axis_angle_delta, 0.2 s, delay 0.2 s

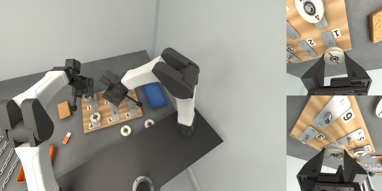R 384 -80 841, 39 25 -89, -54 84 -1, 59. L 503 76 845, 26 -13 -96, 44 90 -1, 59. Camera 13 -33 1490, 45 -25 -86, -49 -87 0

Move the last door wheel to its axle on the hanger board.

right position: -4.1 -4.9 -0.6; rotation: -0.13 0.01 -0.99 2.3; gripper: 5.7
left position: -0.1 -1.4 -1.3; rotation: 0.16 0.30 -0.94 2.2; gripper: 5.6
